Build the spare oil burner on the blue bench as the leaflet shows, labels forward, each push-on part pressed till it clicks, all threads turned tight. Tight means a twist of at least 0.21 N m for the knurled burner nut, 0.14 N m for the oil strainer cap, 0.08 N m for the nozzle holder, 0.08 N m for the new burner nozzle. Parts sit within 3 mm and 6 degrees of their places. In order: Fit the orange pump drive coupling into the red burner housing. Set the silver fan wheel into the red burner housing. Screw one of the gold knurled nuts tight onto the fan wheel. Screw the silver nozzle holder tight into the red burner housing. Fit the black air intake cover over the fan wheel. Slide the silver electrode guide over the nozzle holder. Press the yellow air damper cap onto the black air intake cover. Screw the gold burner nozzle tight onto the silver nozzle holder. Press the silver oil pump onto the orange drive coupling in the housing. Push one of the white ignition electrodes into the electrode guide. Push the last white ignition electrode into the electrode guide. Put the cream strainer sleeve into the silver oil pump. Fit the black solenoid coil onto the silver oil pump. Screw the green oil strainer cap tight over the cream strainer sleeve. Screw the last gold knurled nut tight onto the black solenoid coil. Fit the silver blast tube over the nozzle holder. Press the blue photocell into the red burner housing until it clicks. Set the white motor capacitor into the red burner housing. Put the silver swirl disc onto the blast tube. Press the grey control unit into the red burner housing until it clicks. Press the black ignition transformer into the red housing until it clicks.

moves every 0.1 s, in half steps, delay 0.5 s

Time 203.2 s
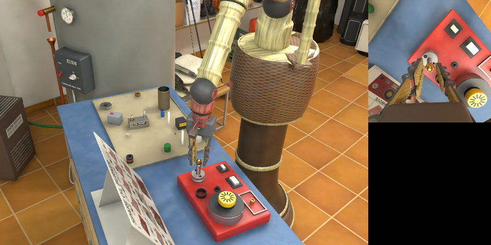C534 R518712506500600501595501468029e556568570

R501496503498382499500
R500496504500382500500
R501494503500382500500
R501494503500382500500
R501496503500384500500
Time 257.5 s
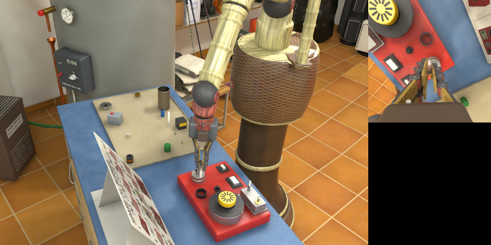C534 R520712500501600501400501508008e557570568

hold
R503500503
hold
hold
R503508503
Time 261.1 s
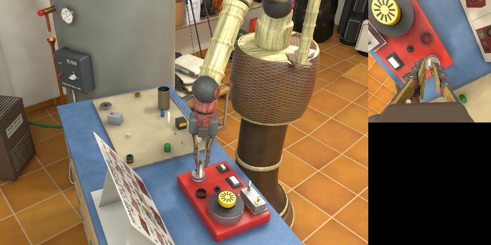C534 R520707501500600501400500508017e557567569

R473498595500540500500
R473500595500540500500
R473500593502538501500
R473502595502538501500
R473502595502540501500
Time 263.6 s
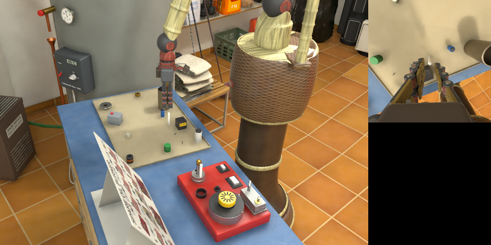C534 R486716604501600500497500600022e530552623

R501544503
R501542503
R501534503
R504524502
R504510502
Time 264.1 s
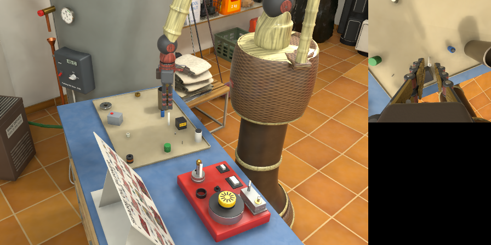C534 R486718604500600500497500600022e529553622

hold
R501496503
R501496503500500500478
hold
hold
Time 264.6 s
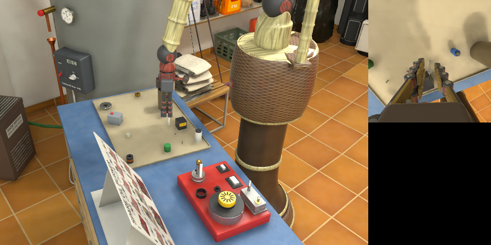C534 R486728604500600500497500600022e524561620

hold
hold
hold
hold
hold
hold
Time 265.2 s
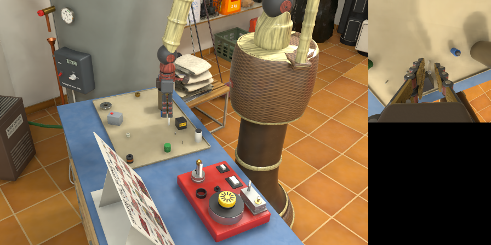C534 R486728604500600500497500600021e524562620

hold
hold
hold
R501478503
R502458501
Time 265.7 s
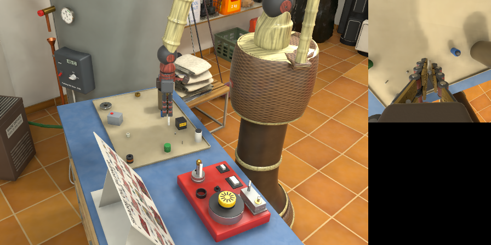C534 R486728604500600500497500600009e524562620

R504446491500502500500
R511448479500508500500
R516452457500520500500
R521456440498530499500
R525462430499536497500
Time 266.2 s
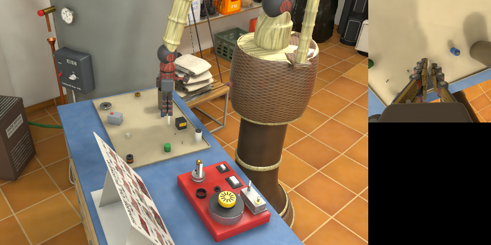C534 R486725604500600500497500600008e525561620

R524464430498538499500
R525466432498540499500
R525468432498540499500
R525468432498540499500
R524468430498540499500
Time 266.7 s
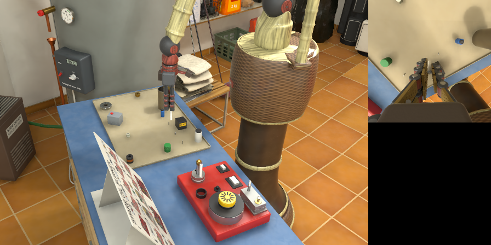C534 R489714594500600500513500599008e532552618

R525468430498540499500
R525470430500540500500
R525470430500540500500
R524472430498540499500
R524472430498538499500
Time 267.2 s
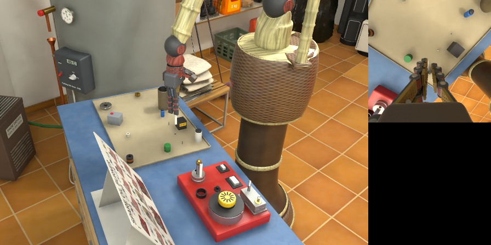C534 R495706576500600500546500589008e540548609

R525472432498538499500
R525472430498540499500
R525472430498540499500
R526474429500540500500
R525476430500540500500
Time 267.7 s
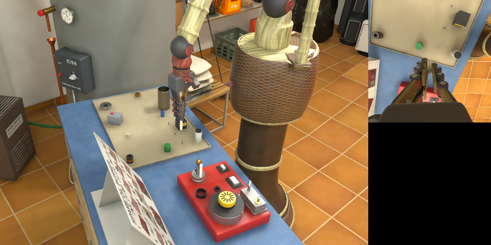C534 R501699557500600500574500567008e547546602

R524476428498540499500
R526478429498538499500
R526480429498538499500
R526484429500538500500
R525492430500536500500
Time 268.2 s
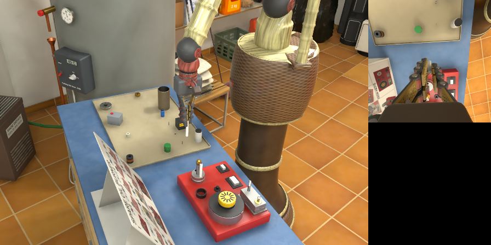C534 R508693539500600501593500537008e552546594

R524500434498528499500
R517510455498518499500
R509518478
R504514495497502501500
hold
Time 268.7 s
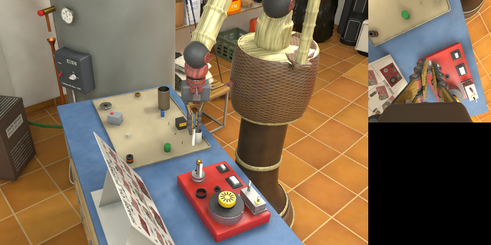C534 R514689520500600501600499504008e557548586

hold
hold
Re490508483
hold
hold
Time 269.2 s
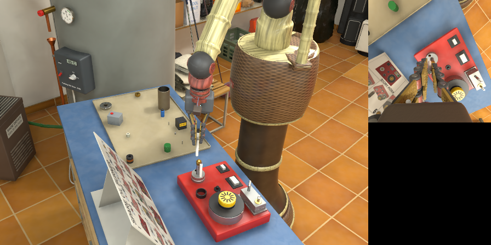C534 R517693511501600500600499493008e558554579

R503512503
R502526505
R502540505
R501542503
R503544503
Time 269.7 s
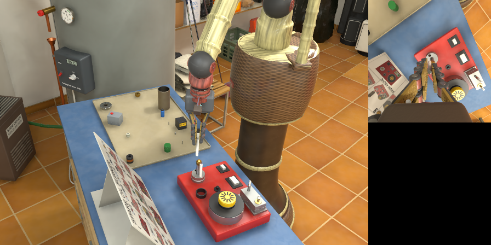C534 R517693511501600500600499493008e558553579

R503540503
R501530503
R501522503
R502516501
R503514503
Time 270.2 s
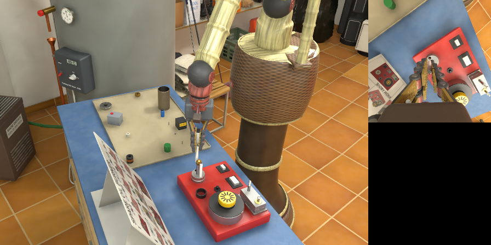C534 R517702511501600500600499493008e556558577

hold
hold
hold
R503496503
hold
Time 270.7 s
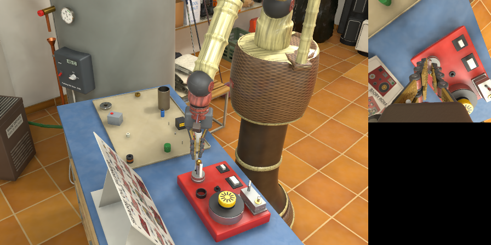C534 R517710511501600500600499493008e555563574

R501502503
R501506503
R501510503
R501508503
R503504503
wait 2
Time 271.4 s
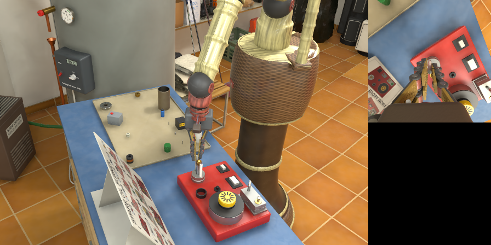C534 R517711511500600500600500493008e554564574

hold
R501502503
R501508503
R501508503
hold
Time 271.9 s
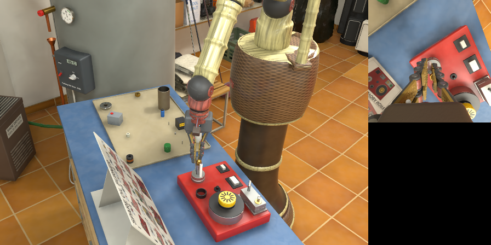C534 R517713511500600500600500493008e554566573

hold
R503508503500500500500
R503518503
R503520503
hold
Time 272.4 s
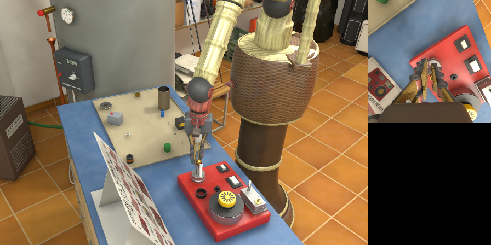C534 R517715511501600500600499493008e554567573

R502520505
hold
hold
R502506505
R502494505
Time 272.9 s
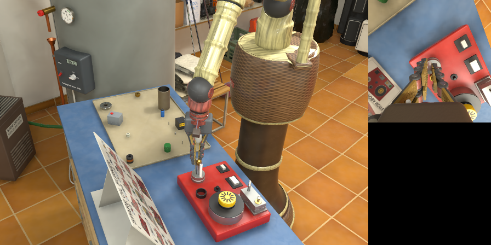C534 R517715511500600500600500493008e553568572

R502492505
hold
hold
R502492505500500500510
R502492505500500500509
hold
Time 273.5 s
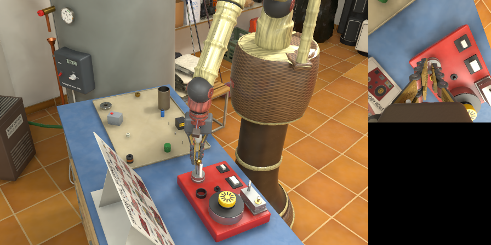C534 R517715511501600500600499493008e553568572

hold
hold
hold
hold
hold
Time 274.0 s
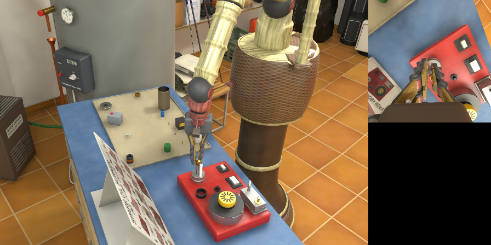C534 R517715511501600500600499493008e554567573

hold
hold
R503476503
R501458503
R496446505500498500500
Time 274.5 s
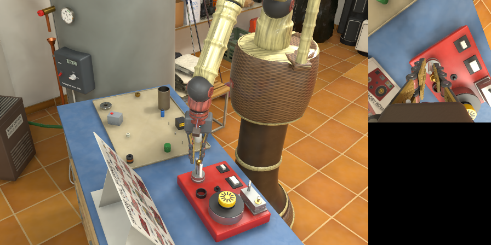C534 R517714511501600500600499493017e554567573

R491452516502494501500
R470466535500482500500
R447482553500468500500
R428500572500454500500
R422508580500442500511
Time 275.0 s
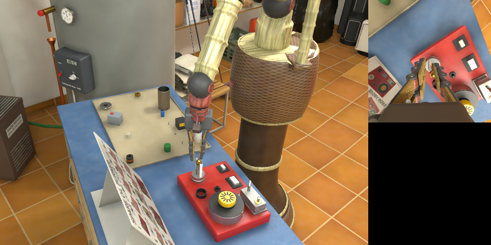C534 R516709511500600500600500493017e554564574

R421514584500438500500
R422518582501436503500
R422522580501436503500
R423524578499436502500
R422524580500436500500
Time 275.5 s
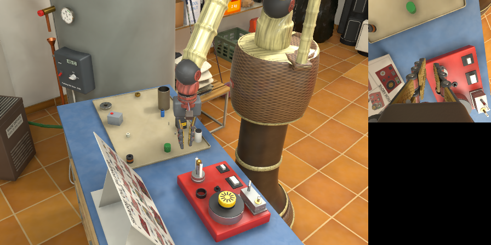C534 R504705523500600500598500519017e550559581

R422526582502436501500
R422526580501436503500
R425528579499436502500
R425530579499436502500
R424532581501436503500
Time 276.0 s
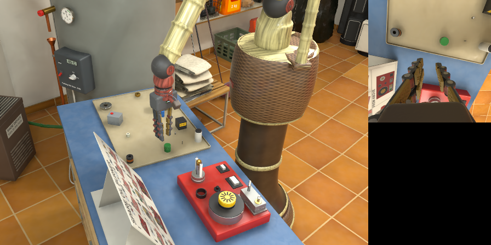C534 R484711543501600500573500568028e537562590

R423532578501436503500
R426534577501438503500
R433536569500446500500
R444538561500456500500
R462534538499472502500
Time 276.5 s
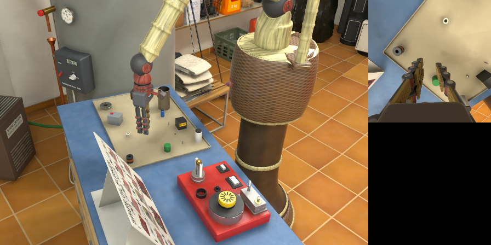C534 R463719562501600500525500597028e523569600

R482530521
R497516507501496503500
hold
hold
hold
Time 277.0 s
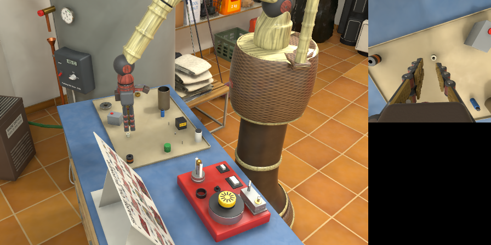C534 R445729579501600500479501598028e511581610

R501516503
R501534503
R503542503
R502528501
R504514502
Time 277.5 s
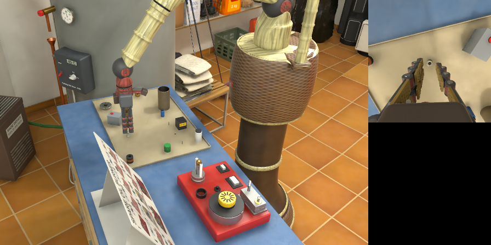C534 R444732581500600500475500597028e509585610

hold
hold
R501494503499502502479
R501496503
R501496503500500500500
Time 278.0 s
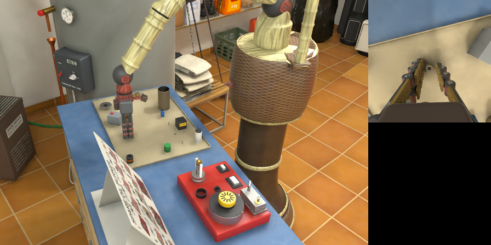C534 R444741581501600500476500597028e508591610

hold
hold
hold
hold
hold
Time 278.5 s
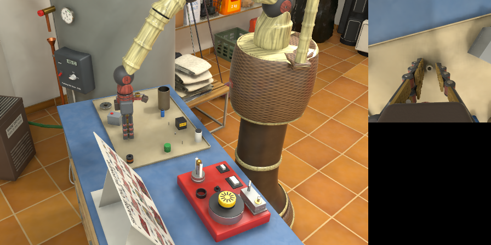C534 R444741581500600500477500597026e508591610

hold
hold
hold
hold
R504474502
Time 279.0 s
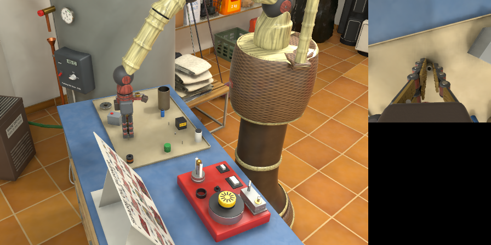C534 R444741581500600500476500597013e508591610

R507452499
R520432483
R542430468
R561432450
R572440439
R577452433
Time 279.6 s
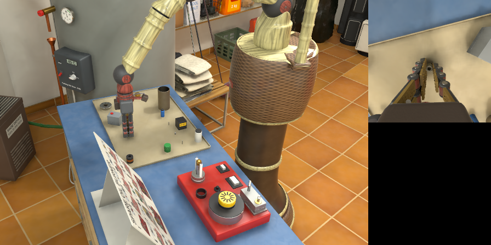C534 R444738581500600500476500597013e508590610

R577456431
R579460432
R580460430
R582462431
R582464431
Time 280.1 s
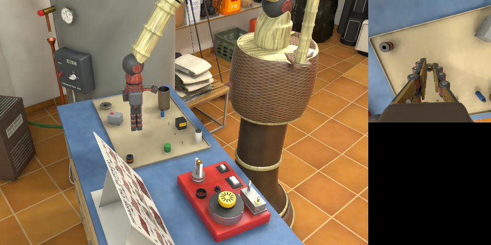C534 R457722569499600500476499597013e517575605

R582468431
R583468429
R583468429
R581468428
R583472429
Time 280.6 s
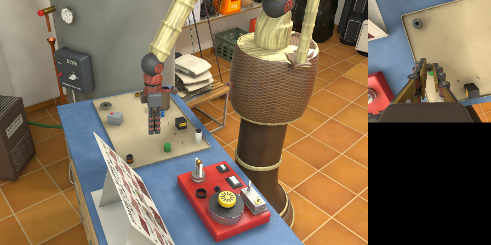C534 R477713551499600501476499597013e530564596

R583474429
R583474429
R583474429
R583476429
R584478430
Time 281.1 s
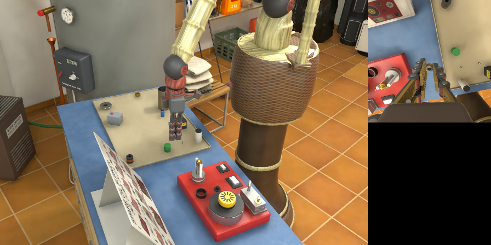C534 R498706533499600501476499597013e544559587

R583480427
R583482427
R583484427
R585486428
R585488428
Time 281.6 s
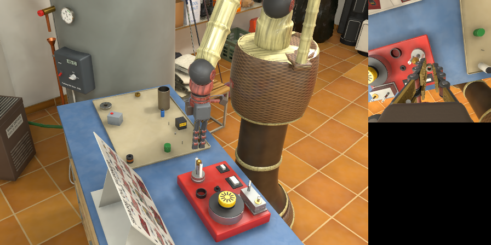C534 R519701514499600501476499597013e557556579

R585494428
R583500427
R583506427
R579518432
R574532438
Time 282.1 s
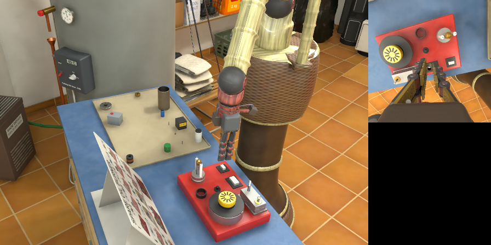C534 R540697494499600501476499597013e569558570

R554546456
R532556477
R512552492
R504538502
R500518504
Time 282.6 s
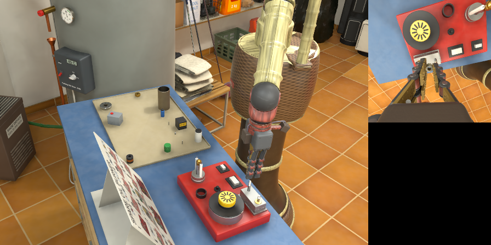C534 R561700476499600501476499597013e580567560

hold
R503496503
hold
hold
hold
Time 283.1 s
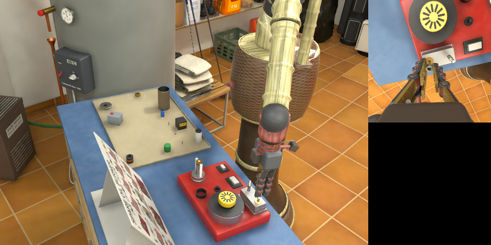C534 R567713470500600501476499597013e583578554

R501506503
R501514503
R502518505
R501514503
R503508503
hold
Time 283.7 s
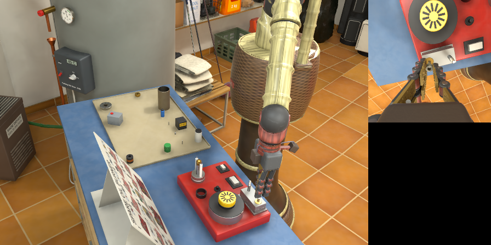C534 R567713470500600500476500597013e583579553

hold
hold
R501504503
R501512503
R501518503
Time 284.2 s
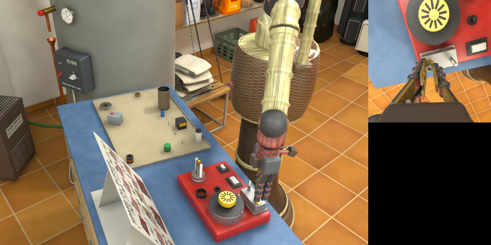C534 R567717471500600501476499597013e583582552

R501514503
hold
hold
R503500503500500500510
hold
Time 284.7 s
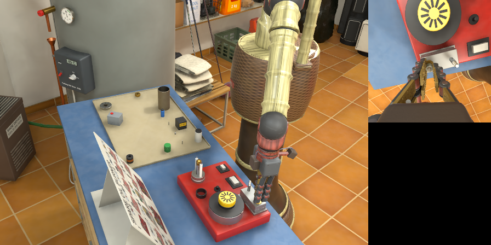C534 R567720471500600501476499597013e583583552

hold
hold
hold
hold
hold
hold
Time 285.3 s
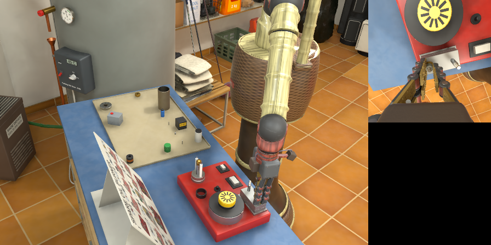C534 R567721470500600500476500597013e583585551

hold
R501476503
R501456503
R499436502
R494430508
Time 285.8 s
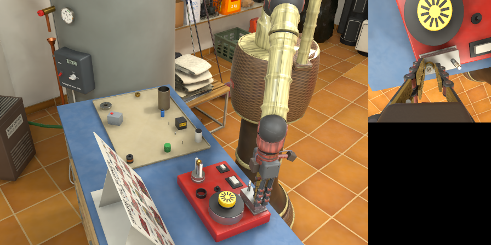C534 R567721470500600500476500597023e583585551

R472428521500498500500
R448434534500498500517
R425450548500496500500
R414462554
R409474561502496501500
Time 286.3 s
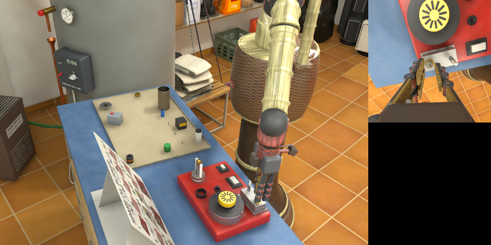C534 R567715470500600500476500597023e583580553

R409480559502494501500
R409488559502494501500
R407492560500496500500
R406498562500496500500
R407500560499494502500
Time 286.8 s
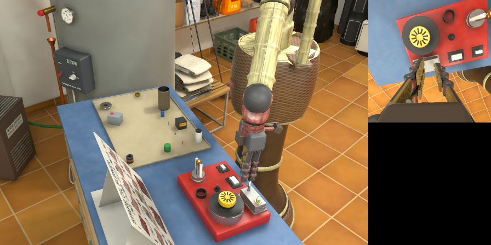C534 R553701479500600499474501597023e576567561

R407502560501494503500
R407502560501496503500
R407508560502496501500
R409510559500496500500
R409512559500494500500
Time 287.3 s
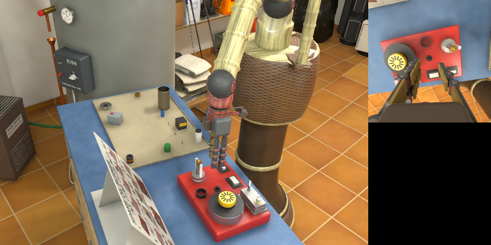C534 R528699493501600500470501595040e563563569

R408512558501494503500
R408516558501494503500
R409518559
R411522560499496502500
R411522560499496502500
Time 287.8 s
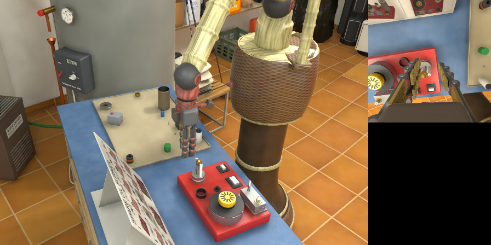C534 R504701508501600500466500594040e550564576

R412528558499494502500
R413532556
R415540555501496503500
R422548551501496503500
R439558541499496502500
